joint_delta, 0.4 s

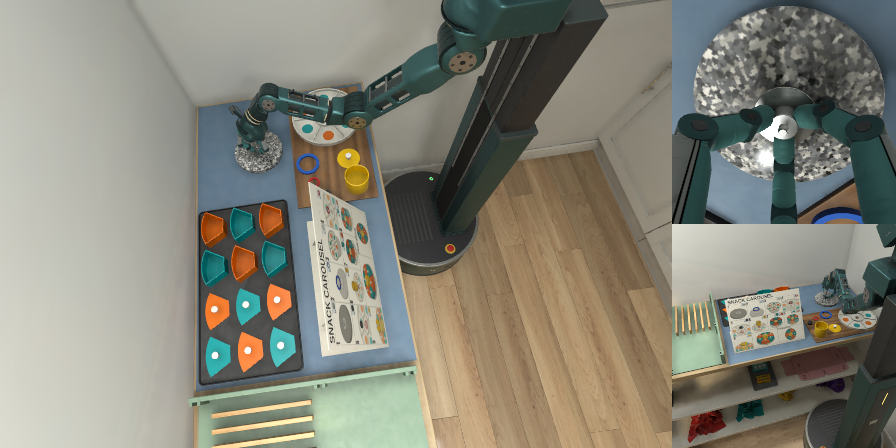R joints 11 40 70 14 -66 158, 670 -95 38, 11 -2 -99, -98 -16 -11, 17, tips 0 -18 152, 15 9 152, -13 7 151. Torso joints 669. Base. Camera 434 668 1117, 1 -37 -93, -99 14 -6

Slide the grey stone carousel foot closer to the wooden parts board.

R447450595534441477485t500526485i469480476m528484478 B500500500
